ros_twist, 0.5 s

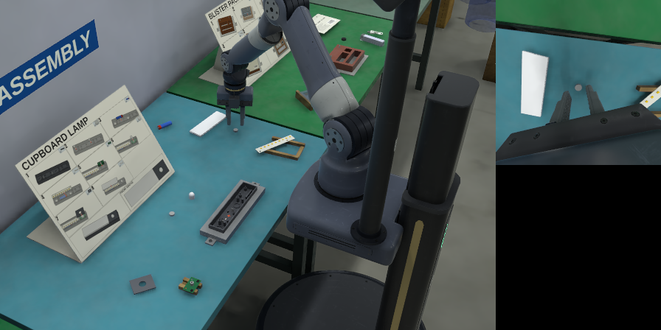R 499 -196 40, 0 0 -100, -92 -39 0, 31. Base. Camera -289 1272 1204, 35 -69 -63, -89 -45 0

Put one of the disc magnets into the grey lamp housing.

twist: {linear: {x: -0.002, y: 0.001, z: -0.044}, angular: {x: 0.00, y: 0.00, z: 0.00}}
gripper: {position: 0.031}
cmd_vel: {linear: {x: 0.000, y: 0.000}, angular: {z: 0.000}}
